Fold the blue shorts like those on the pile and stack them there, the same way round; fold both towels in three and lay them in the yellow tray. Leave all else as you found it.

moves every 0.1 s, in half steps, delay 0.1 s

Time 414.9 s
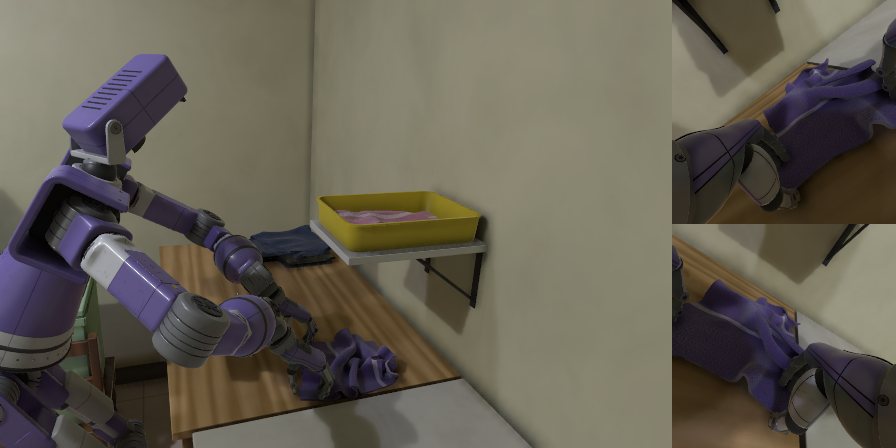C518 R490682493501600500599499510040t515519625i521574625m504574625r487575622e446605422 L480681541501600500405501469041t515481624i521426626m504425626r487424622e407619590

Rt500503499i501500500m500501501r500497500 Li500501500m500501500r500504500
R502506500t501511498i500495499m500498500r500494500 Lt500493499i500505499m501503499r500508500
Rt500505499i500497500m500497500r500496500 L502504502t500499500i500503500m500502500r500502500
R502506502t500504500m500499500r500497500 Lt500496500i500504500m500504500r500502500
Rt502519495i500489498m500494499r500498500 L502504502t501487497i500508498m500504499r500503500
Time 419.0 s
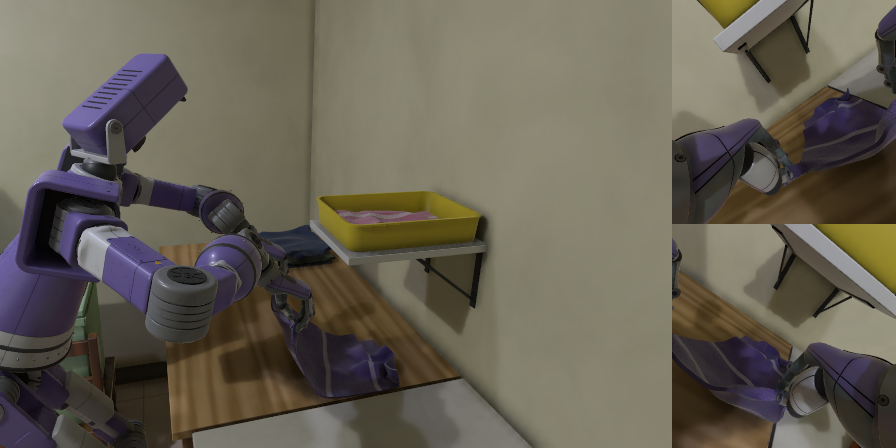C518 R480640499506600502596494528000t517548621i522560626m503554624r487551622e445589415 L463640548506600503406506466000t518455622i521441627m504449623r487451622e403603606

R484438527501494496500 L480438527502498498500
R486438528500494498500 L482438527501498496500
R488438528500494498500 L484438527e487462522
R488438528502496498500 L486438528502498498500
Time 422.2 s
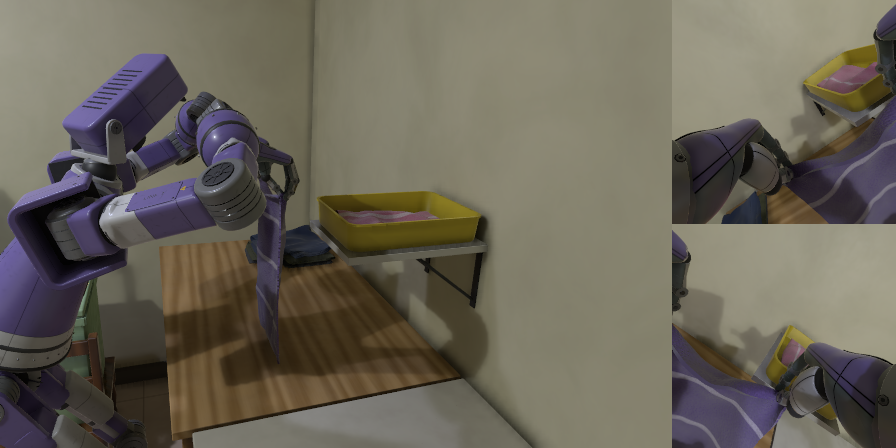C518 R469575528519598507592480534000t517548621i522560626m502554624r487551622e457555447 L450574578519598508408520466000t518455622i521441627m504449623r487451622e383565624

hold
hold
hold
hold
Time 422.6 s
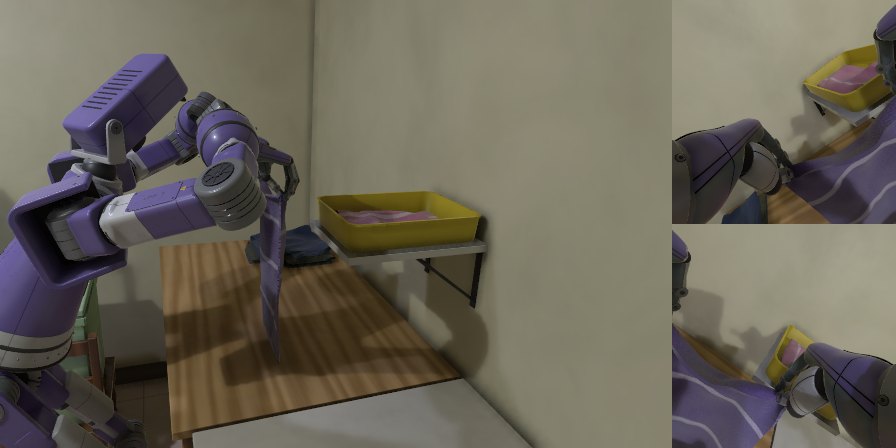C518 R469575528519598507592480534000t517548621i522560626m502554624r488551622e457555447 L450574578519598508408520466000t518455622i521441627m504449623r487451622e383565624

hold
hold
hold
hold
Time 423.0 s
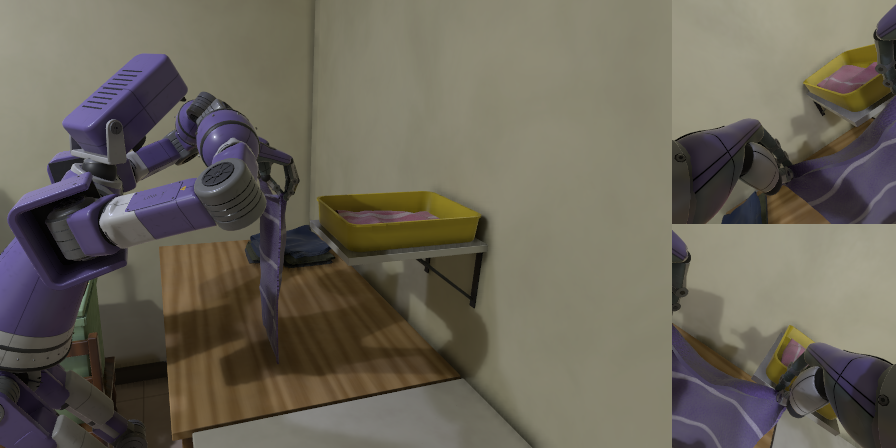C518 R469575528519598507592480534000t517548621i522560626m502554624r487551622e457555447 L450574578519598508408520466000t518455622i521441627m504449623r487451622e383565624

hold
hold
hold
hold
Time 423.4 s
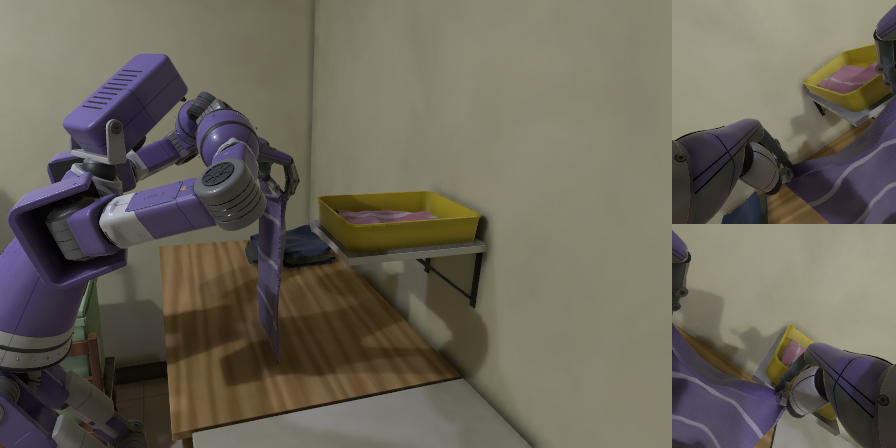C518 R469575528519598507592480534000t517548621i522560626m502554624r488551622e457555447 L450574578519598508408520466000t518455622i521441627m504449623r487451622e383565624

hold
hold
hold
hold
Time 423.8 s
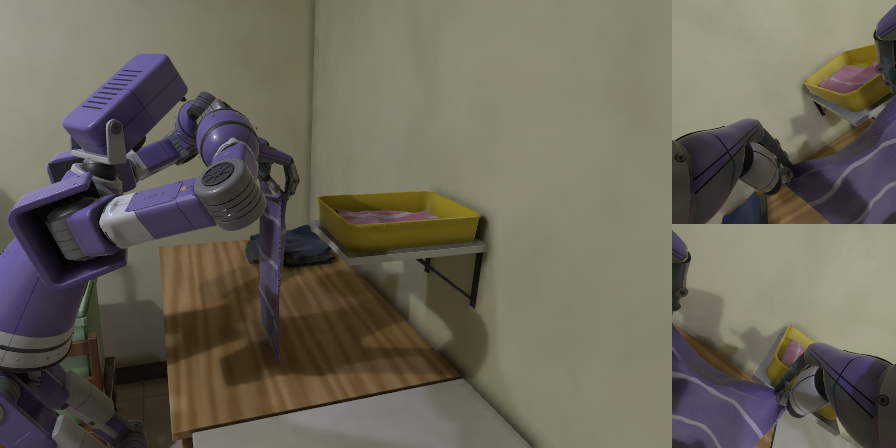C518 R469575528519598507592480534000t517548621i522560626m502554624r487551622e457555447 L450574578519598508408520466000t518455622i521441627m504449623r487451622e383565624

hold
hold
hold
hold
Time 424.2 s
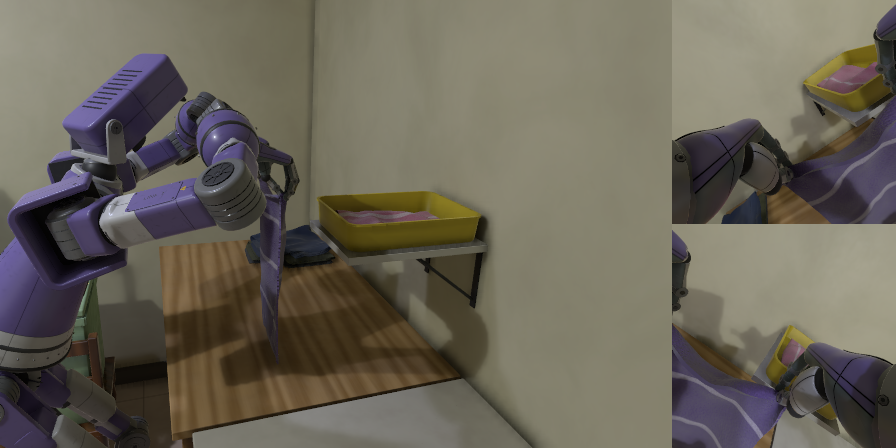C518 R469575528519598507592480534000t517548621i522560626m502554624r487551622e457555447 L450574578519598508408520466000t518455622i521441627m504449623r487451622e383565624

B499501500
B493504500
B484511500
B472518499
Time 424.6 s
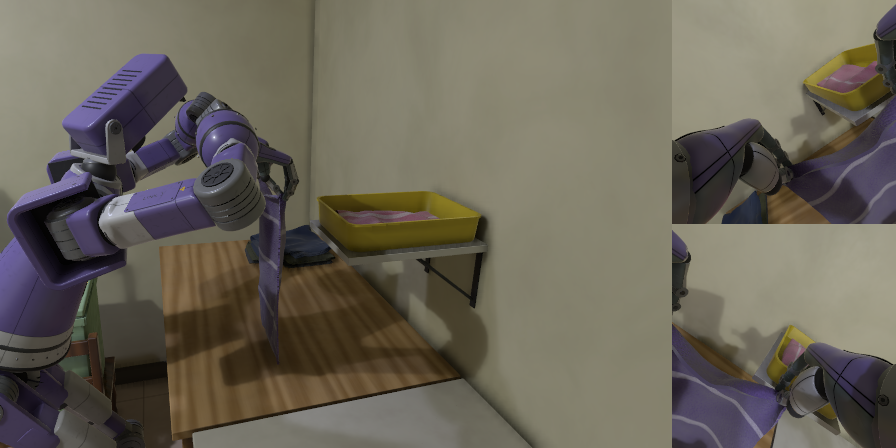C518 R468575529518598507592481534000t517548621i522560626m502554624r487551622e456555447 L449574578518598508408520466000t518455622i521441627m504449623r487451622e382565624

B462525499
B454530499
B449533500
B446535499
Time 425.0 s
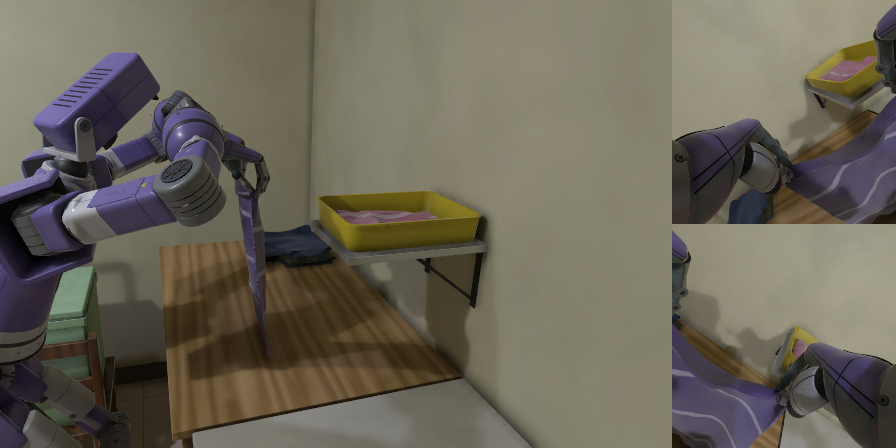C518 R449575533518598507592480534000t517548621i522560626m502554624r487551622e439555450 L430574582519598508408520466000t518455622i521441627m504449623r487451622e365565628

R500500500 B446535499
B448534499
B454530500
B461525500
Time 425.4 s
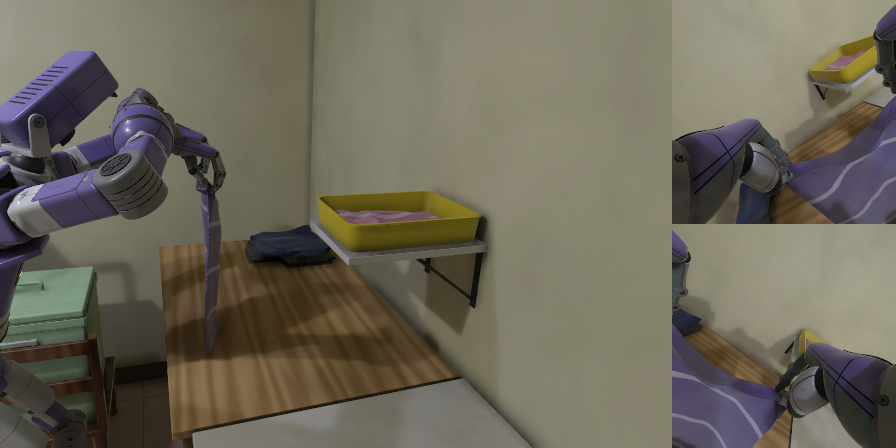C518 R422574538519598507592480534000t517548621i522560626m502554624r488551622e413555456 L403574588519598508408520466000t518455622i521441627m504449623r487451622e339565633

B469520499
B480513499
B491506500
hold
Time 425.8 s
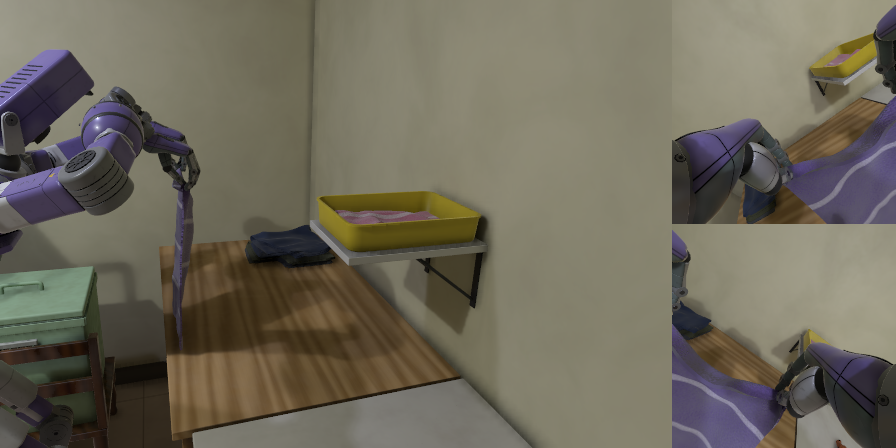C518 R408574541519598507592480534000t517548621i522560626m502554624r488551622e397555459 L389574590519598508408521466000t518455622i521441627m504449623r487451622e323565637

hold
hold
hold
hold
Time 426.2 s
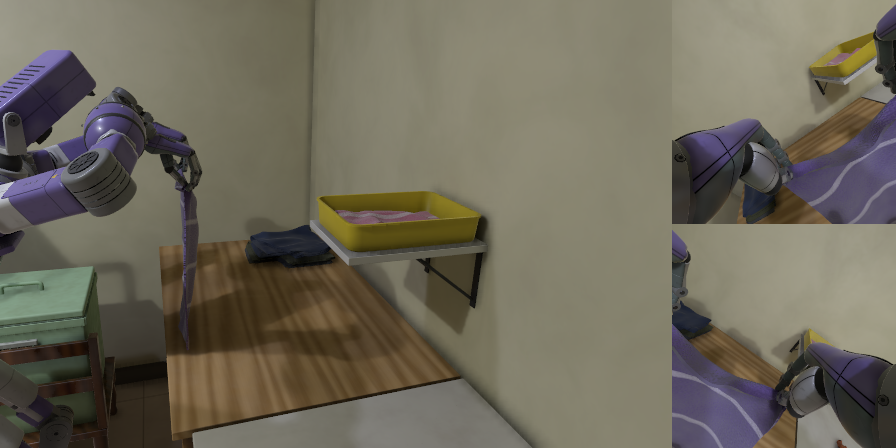C518 R410575541519598507592480534000t517548621i522560626m502554624r487551622e397555459 L391574590519598508408520466000t518455622i521441627m504449623r487451622e324565637

hold
hold
hold
hold
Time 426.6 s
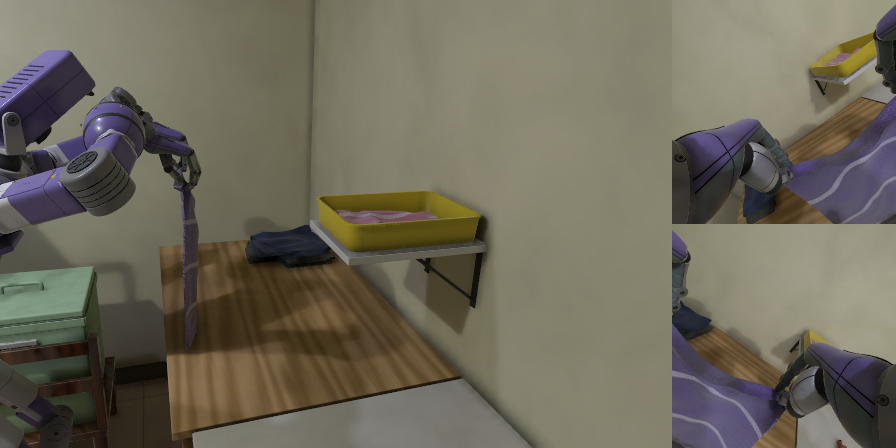C518 R410575541519598507592480534000t517548621i522560626m502554624r488551622e397555459 L391574590519598508408520466000t518455622i521441627m504449623r487451622e323565637

hold
hold
hold
hold
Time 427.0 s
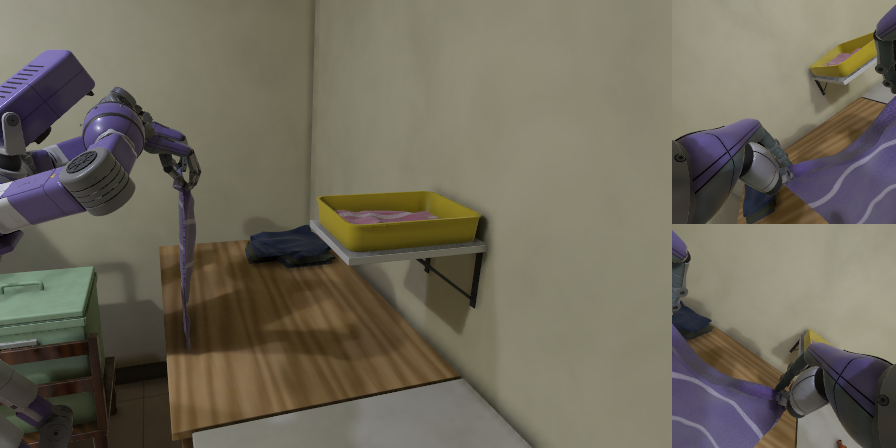C518 R409575541519598507592480534000t517548621i522560626m502554624r487551622e397555459 L391574590519598508408520466000t518455622i521441627m504449623r487451622e323565637

hold
hold
hold
hold
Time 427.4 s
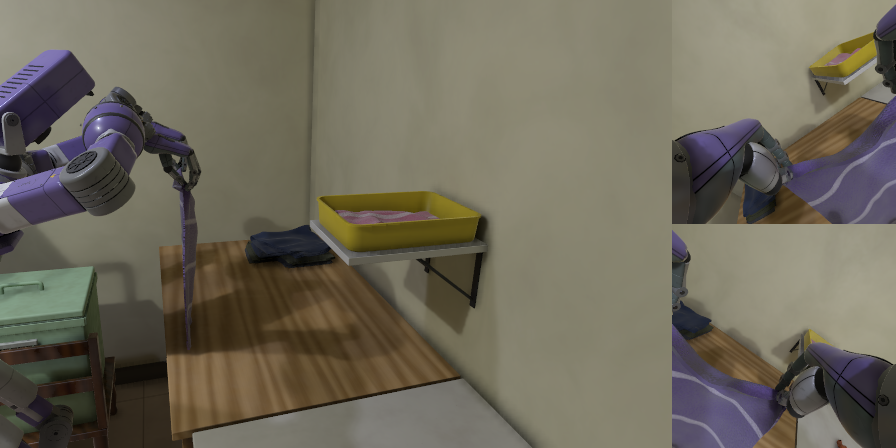C518 R409575541519598507592480534000t517548621i522560626m502554624r488551622e397555459 L391574590519598508408520466000t518455622i521441627m504449623r487451622e323565637

hold
hold
hold
hold
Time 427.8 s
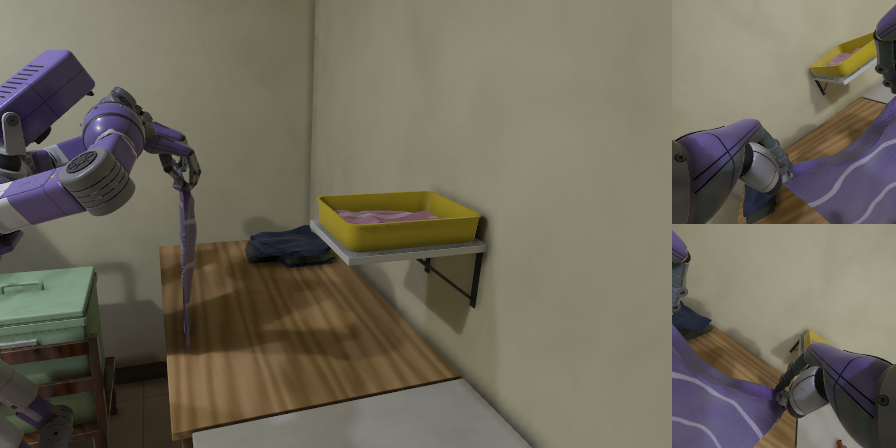C518 R409575541519598507592480534000t517548621i522560626m502554624r487551622e397555459 L391574590519598508408520466000t518455622i521441627m504449623r487451622e323565637

hold
hold
hold
hold
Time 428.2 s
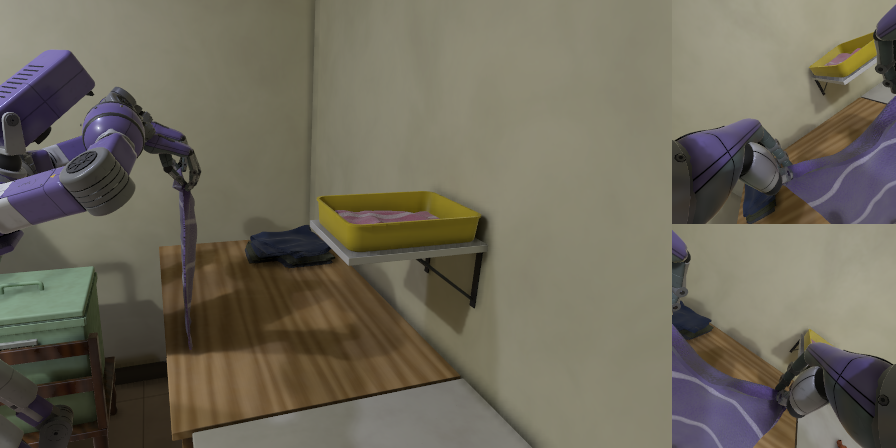C518 R409575541519598507592480534000t517548621i522560626m502554624r487551622e397555459 L391574590519598508408520466000t518455622i521441627m504449623r487451622e323565637

hold
hold
hold
hold
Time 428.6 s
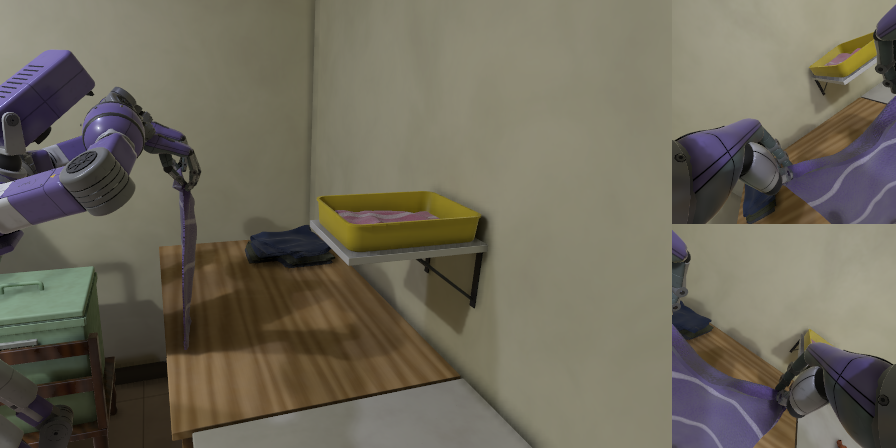C518 R409575541519598507592480534000t517548621i522560626m502554624r487551622e397555459 L391574590519598508408520466000t518455622i521441627m504449623r487451622e323565637

hold
hold
hold
hold
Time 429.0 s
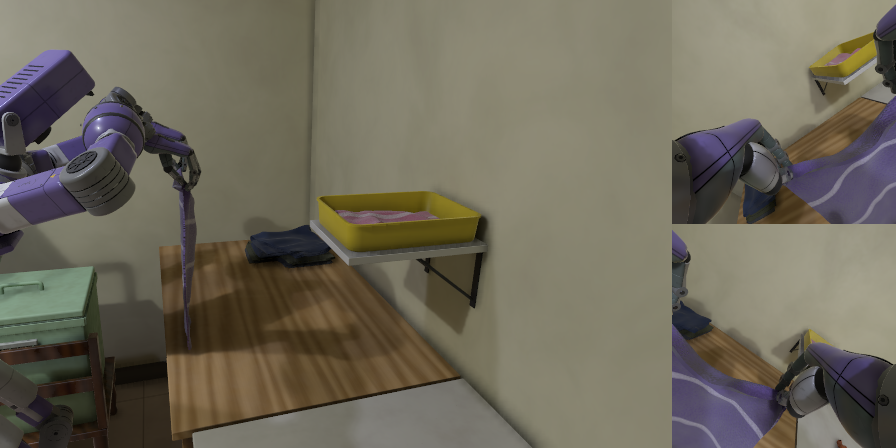C518 R409575541519598507592480534000t517548621i522560626m502554624r487551622e397555459 L391574590519598508408520466000t518455622i521441627m504449623r487451622e323565637

hold
hold
hold
hold
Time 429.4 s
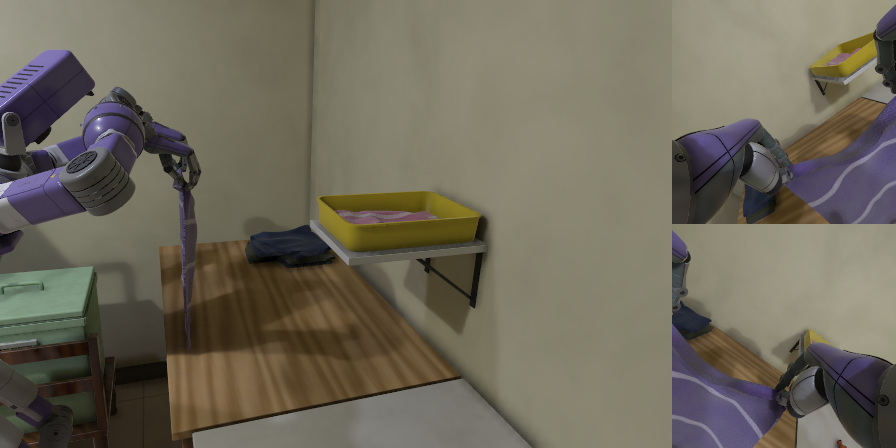C518 R409575541519598507592480534000t517548621i522560626m502554624r488551622e397555459 L391574590519598508408520466000t518455622i521441627m504449623r487451622e323565637

hold
hold
hold
hold
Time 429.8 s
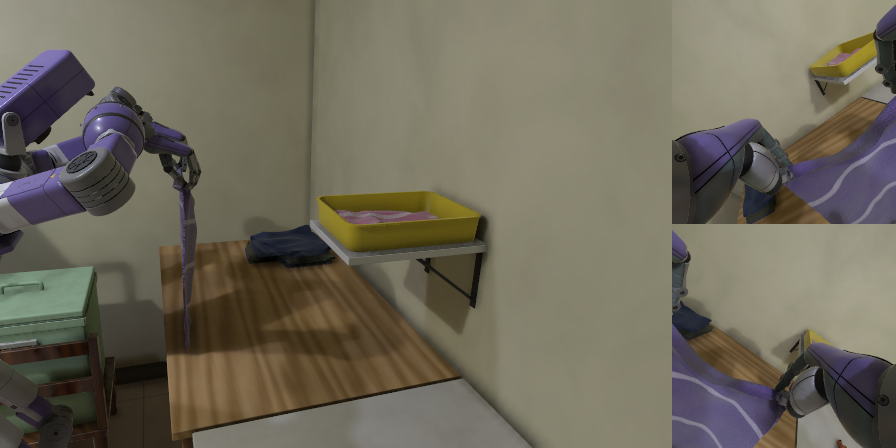C518 R409575541519598507592480534000t517548621i522560626m502554624r487551622e397555459 L391574590519598508408520466000t518455622i521441627m504449623r487451622e323565637

hold
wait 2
R498508498 L496508501
R496516499 L494518501
R498526500500498498500 L499528504
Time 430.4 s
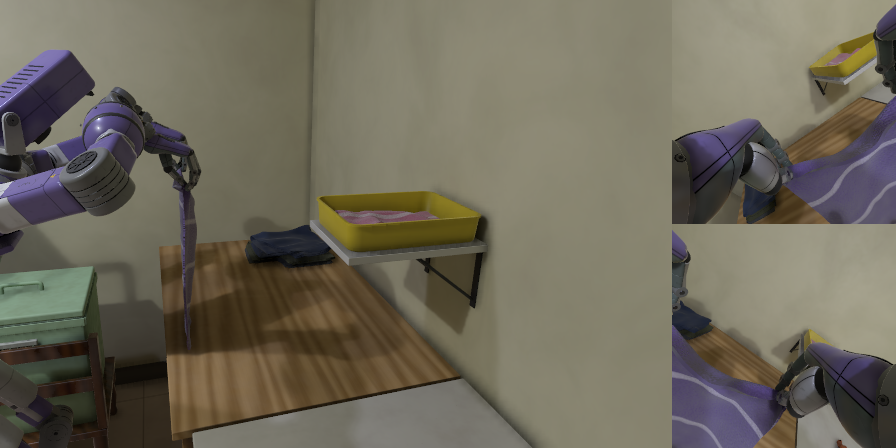C518 R409575541519598507592480534000t517548621i522560626m502554624r488551622e397555459 L390575590519598508408520466000t518455622i521441627m504449623r487451622e323565637

R506530501 L505532507500498498500
R519528505 L518530511
R530526512 L528528514
R537522515500500502500 L537524517498500502500
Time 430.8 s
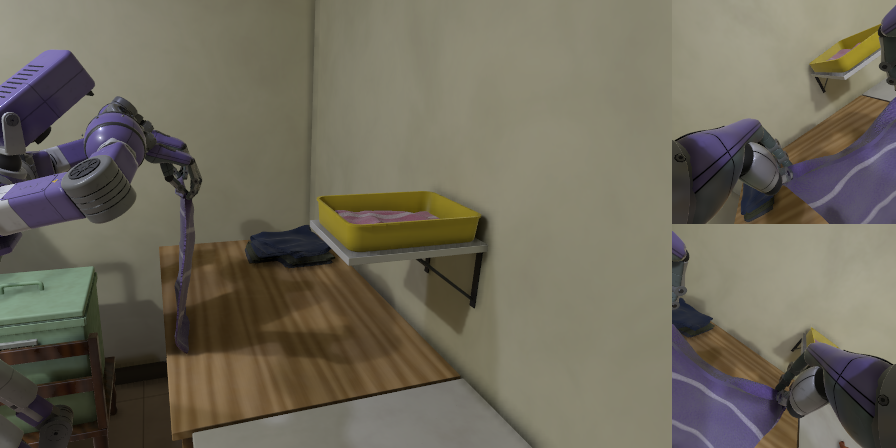C518 R411581541519598507591479535000t517548621i522560626m502554624r487551622e398558458 L391581592520598508409521465000t518455622i521441627m504449623r487451622e322569638

R539522514499500504500 L539522518499500504500
R539520514499500504500 L537520517499500504500
R539524514499500504500 L537522515499500504500
R537524515 L534524513499500504500
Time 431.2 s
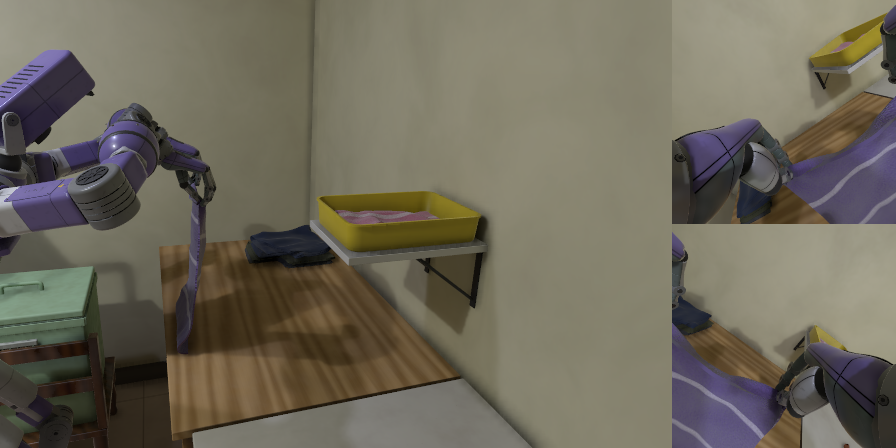C518 R419586544516598506592483535000t517548621i522560626m502554624r488551622e399563460 L400586596517598507408518465000t518455622i521441627m504449623r487451622e324572637

R534526513500500502500e503510506 L534528513
R532528513500500502500 L534528513498500502500
R532530513498500502500 L532528511
R532532511498500502500 L532530511
